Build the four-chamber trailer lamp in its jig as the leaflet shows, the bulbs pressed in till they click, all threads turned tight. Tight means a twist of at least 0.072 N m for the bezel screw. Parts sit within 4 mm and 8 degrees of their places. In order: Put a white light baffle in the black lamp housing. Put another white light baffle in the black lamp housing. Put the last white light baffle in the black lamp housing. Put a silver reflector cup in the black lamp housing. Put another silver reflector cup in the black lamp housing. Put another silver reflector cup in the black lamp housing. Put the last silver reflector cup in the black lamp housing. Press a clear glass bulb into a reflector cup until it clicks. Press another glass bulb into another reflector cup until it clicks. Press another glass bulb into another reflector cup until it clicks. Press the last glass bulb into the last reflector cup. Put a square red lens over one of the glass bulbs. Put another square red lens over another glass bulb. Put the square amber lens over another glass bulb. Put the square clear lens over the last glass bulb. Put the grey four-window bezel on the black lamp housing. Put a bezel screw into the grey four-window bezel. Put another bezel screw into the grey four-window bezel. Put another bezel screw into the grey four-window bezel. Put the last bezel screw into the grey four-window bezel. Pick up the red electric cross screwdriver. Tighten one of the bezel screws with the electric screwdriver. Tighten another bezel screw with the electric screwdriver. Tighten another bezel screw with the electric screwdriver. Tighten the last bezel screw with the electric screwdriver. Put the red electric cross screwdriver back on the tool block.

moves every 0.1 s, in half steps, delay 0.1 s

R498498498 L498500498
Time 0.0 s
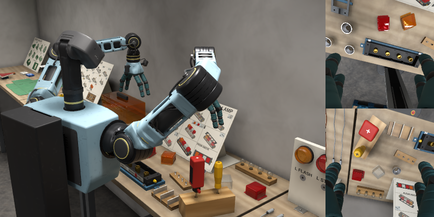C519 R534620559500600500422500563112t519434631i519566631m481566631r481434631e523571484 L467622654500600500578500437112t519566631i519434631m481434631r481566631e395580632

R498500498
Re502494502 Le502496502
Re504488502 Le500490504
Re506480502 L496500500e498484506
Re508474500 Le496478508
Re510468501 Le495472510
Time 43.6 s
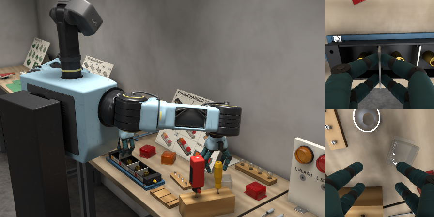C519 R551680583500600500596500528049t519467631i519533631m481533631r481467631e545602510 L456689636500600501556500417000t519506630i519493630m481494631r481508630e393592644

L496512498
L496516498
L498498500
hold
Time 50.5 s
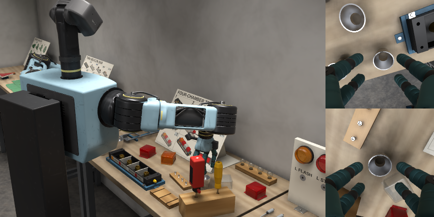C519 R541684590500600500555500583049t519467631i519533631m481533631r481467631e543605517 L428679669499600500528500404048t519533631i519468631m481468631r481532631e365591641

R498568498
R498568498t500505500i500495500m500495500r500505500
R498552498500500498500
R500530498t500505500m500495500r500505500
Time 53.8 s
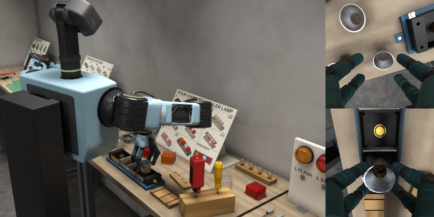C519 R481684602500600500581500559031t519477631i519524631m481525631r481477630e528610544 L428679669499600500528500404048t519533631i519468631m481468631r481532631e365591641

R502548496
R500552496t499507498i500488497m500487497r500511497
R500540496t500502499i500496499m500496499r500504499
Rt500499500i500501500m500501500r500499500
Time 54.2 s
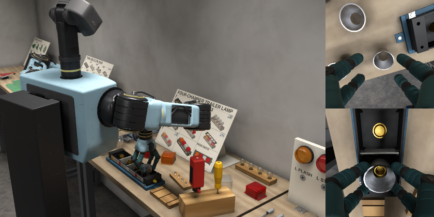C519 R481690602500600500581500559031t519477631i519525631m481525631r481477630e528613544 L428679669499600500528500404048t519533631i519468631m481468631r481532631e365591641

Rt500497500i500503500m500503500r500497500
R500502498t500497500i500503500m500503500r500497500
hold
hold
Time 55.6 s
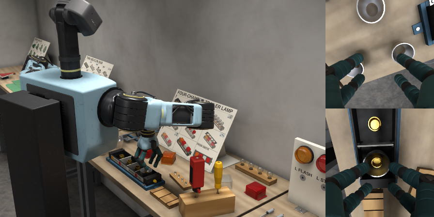C519 R484686600500600501582499557028t518477630i519521630m481521630r481480630e531610540 L421681678500600500522500402049t519533631i519468631m481468631r481532631e362593641

R620488434498538500500i500503501m500503501r500496501 L447510559502514500500
R622484433498540500500 L466504536502510500500
R622482433498540500500r500498501 L481502519
R620480432498538500500
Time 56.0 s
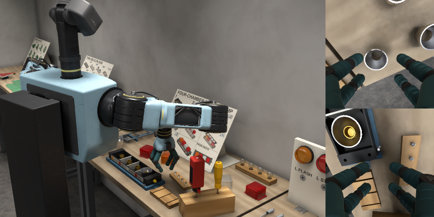C519 R501684592500600501591500541029t519477631i519522630m481522631r481478630e540608526 L411684689500600500513500401049t519533631i519468631m481468631r481532631e362595640

R616480436498538500500
R601484443500532500500
R581486454500526500500
R552492471
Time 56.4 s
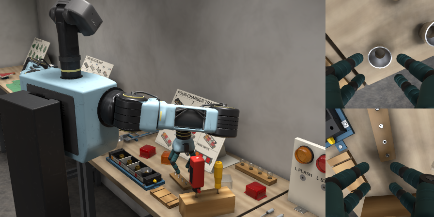C519 R521681581500600500598500519030t518477631i519523631m481523631r481476631e544605511 L410684691500600500511500401049t519533631i519468631m481468631r481532631e362595640

R527496483
R510498493498504498500
hold
hold
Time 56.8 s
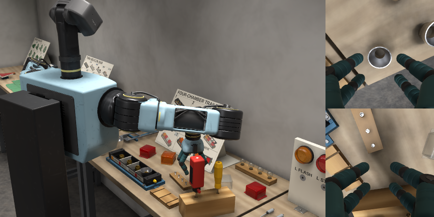C519 R528680578500600500599500512030t518477631i519523631m481523631r481476631e545604506 L410684691500600500511500401049t519533631i519468631m481468631r481532631e362595640

R498500498500500500500
hold
hold
L500524498
R500498498 L498548498
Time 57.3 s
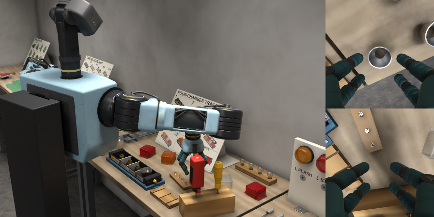C519 R528680578500600500599500512030t518477631i519523631m481523631r481476631e545604506 L410684691500600500511500401049t519533631i519468631m481468631r481532631e362595640

L498566496
L500566496500500500500t500495500i500505500m500505500r500495500e536524510
L500550498
L500530498t500495500i500505500m500505500r500495500
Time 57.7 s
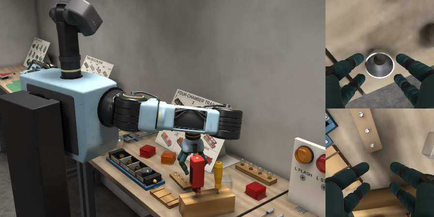C519 R528680578500600500599500512030t518477631i519523631m481523631r481476631e545604506 L409692691500600500511500401047t519532631i519468631m481468631r481531631e365598641

Lt500495500i500505500m500505500r500495500
Lt500495500i500505500m500505500r500495500
Lt500495500i500505500m500505500r500495500
Lt500499499i500503499m500503499r500497499
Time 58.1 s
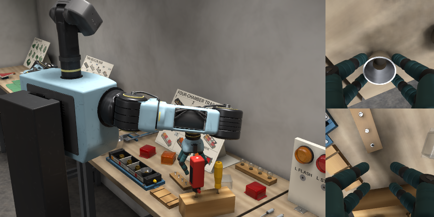C519 R528680578500600500599500512030t518477631i519523631m481523631r481476631e545604506 L410696691500600500511500401034t519525631i519474631m481474631r481526631e368599642

Lt500495498i500509497m500509497r500491497
Lt500491497i500515495m500516495r500485495
L500494496t500489497i500516495m500517495r500483495
L502472492500502500500
L509446484500508500500
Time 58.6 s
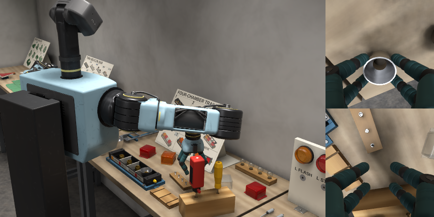C519 R528680578500600500599500512030t518477631i519523631m481523631r481476631e545604506 L410696691500600500511500401031t519524630i519476630m481476631r481524631e368599642

L530424462500522500500
L554418435500538500500
L575432408500554500500
L588452391500564500500
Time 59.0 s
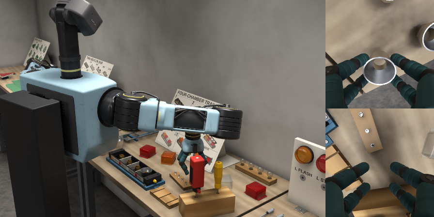C519 R528680578500600500599500512030t518477631i519523631m481523631r481476631e545604506 L413687687500600500502500400031t519523630i519476630m481476631r481524631e363595641

L597472381500572500500e526484507
L599484377500574500500e543484512
L601492375498576502500
L599494375498574500500
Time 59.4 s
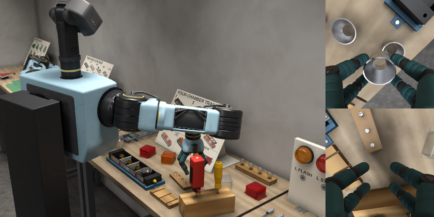C519 R528680578500600500599500512030t518477631i519523631m481523631r481476631e545604506 L427681671500600501467501405031t519523630i519476630m481476631r481524631e365592641

L599500375498574500500
L595506379498572500500
L580516398498560500500
L560524423498546500500
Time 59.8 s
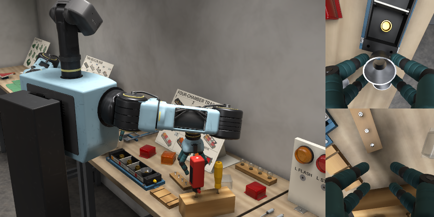C519 R528680578500600500599500512030t518477631i519523631m481523631r481476631e545604506 L443681652500600501433500425031t519523630i519476630m481476631r481524631e375591644

L537522452
L517514475500514498500
hold
L500500496500502498500
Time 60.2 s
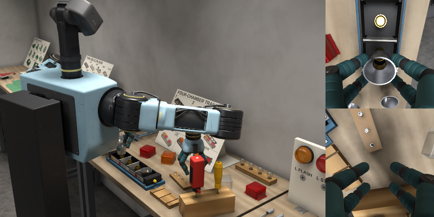C519 R528680578500600500599500512030t518477631i519523631m481523631r481476631e545604506 L451684643499600500420499440031t519523630i519476630m481476631r481524631e384592645

hold
hold
hold
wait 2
L496500500
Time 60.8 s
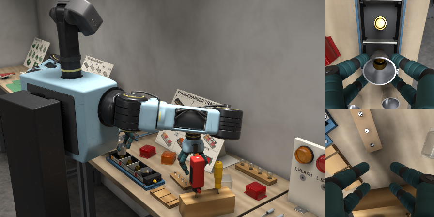C519 R528680578500600500599500512030t518477631i519523631m481523631r481476631e545604506 L451684643500600500419500441031t519523630i519476630m481476631r481524631e384593645

hold
hold
hold
L498516500
L498532500502500502500e520508501
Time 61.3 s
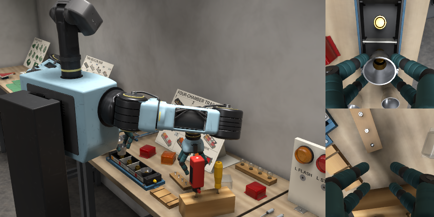C519 R528680578500600500599500512030t518477631i519523631m481523631r481476631e545604506 L451685643500600500419500441031t519523630i519476630m481476631r481524631e384593645

L498548500
L498552498t499493499i500511497m500513497r500488497
L498540498t500498499i500504499m500504499r500496499
L498524498t500501500i500499500m500499500r500501500
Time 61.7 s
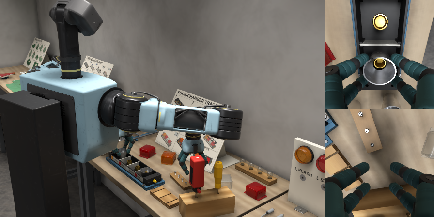C519 R528680578500600500599500512030t518477631i519523631m481523631r481476631e545604506 L451692643499600501419499441031t519524630i519476630m481475631r481524631e387595645

Lt500503500i500497500m500497500r500503500
hold
hold
Lm500498500
Lt500501500i500499500
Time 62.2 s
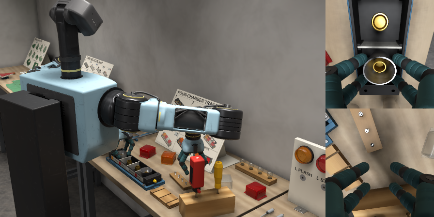C519 R528680578500600500599500512030t518477631i519523631m481523631r481476631e545604506 L451694643499600501419500441036t519526630i519474630m481474631r481526631e388596644

Li500498500m500497500r500502500
L498496498
L498478498t500502500
L498458504500498498500t500506500i500494500m500492500r500507500
L493450524500488498500m500494500
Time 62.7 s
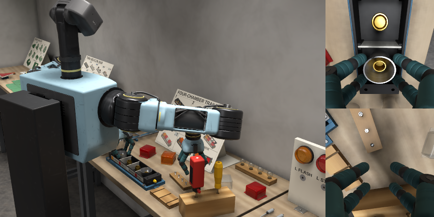C519 R528680578500600500599500512030t518477631i519523631m481523631r481476631e545604506 L451692643499600501419500441039t519527630i519472630m481471631r481527631e387596644

L489454551500476498500m500497500r500504500
L481470585500460500500t500502501i500498501
L478482613500448500500
L473490631500442500500
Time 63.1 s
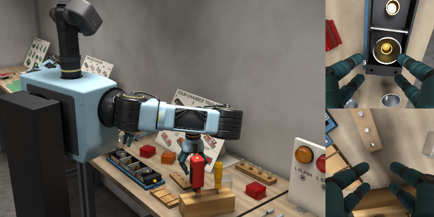C519 R528680578500600500599500512030t518477631i519523631m481523631r481476631e545604506 L449686651500600501428500431048t519533631i519468631m481467630r481532631e383593644

L470492637500438500500
L470492637500438498500
L473492633500438498500
L476492615500446498500
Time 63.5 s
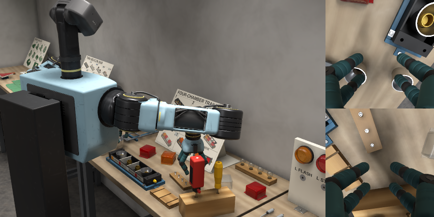C519 R528680578500600500599500512030t518477631i519523631m481523631r481476631e545604506 L445685672500600500454500411049t519533631i519467631m481467630r481532631e382595644

L481494591502458500500
L487496559502472500500
hold
hold
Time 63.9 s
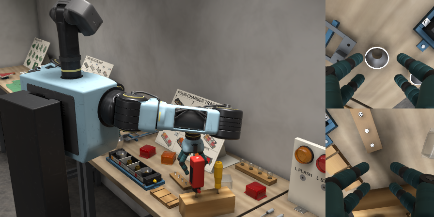C519 R528680578500600500599500512030t518477631i519523631m481523631r481476631e545604506 L442684686500600499475499403049t519533631i519467631m481467630r481532631e385597644

hold
hold
hold
L502524498
L502548498
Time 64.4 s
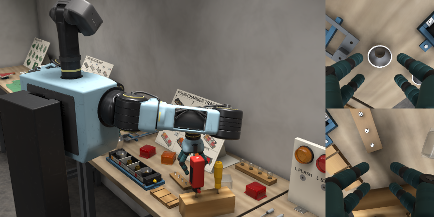C519 R528680578500600500599500512030t518477631i519523631m481523631r481476631e545604506 L442684687500600500476500403049t519533631i519467631m481467630r481532631e386598644

L502566498e532532494
L500566498t500495500i500505500m500504501r500495501
L498550498
Lt500495500i500505500m500505500r500495500
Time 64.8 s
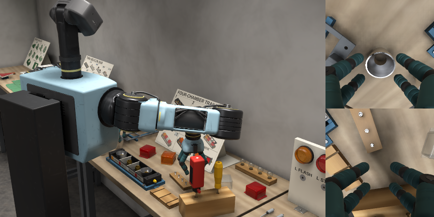C519 R528680578500600500599500512030t518477631i519523631m481523631r481476631e545604506 L442693687500600500476499403045t519530631i519469631m481469631r481530631e389602644

L500512496t500495500i500506500m500505500r500494500
Lt500494500i500506500m500505500r500494500
Lt500494500i500506500m500505500r500494500
Lt500499500i500501500m500505500r500500499
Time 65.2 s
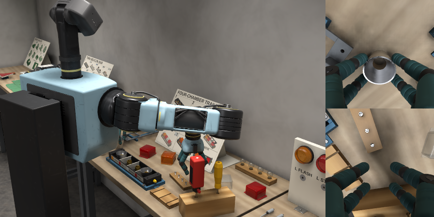C519 R528680578500600500599500512030t518477631i519523631m481523631r481476631e545604506 L442696687500600500476500403034t519525632i519474632m481474631r481525632e391603644

L498500498t500496499i500508498m500506499r500493498
Lt500492497i500514496m500512497r500487496
Lt500488496i500519494m500516495r500481494
hold
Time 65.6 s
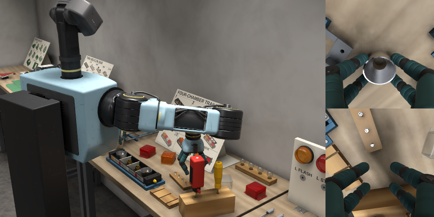C519 R528680578500600500599500512030t518477631i519523631m481523631r481476631e545604506 L442696687500600500476500403032t519524631i519475631m481475631r481524631e391604644

Lm500516495
Lt499490497
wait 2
L498474492500502500500
L503448480500504500500
L515424453500512500500t500492498i500516495m500514496r500486496
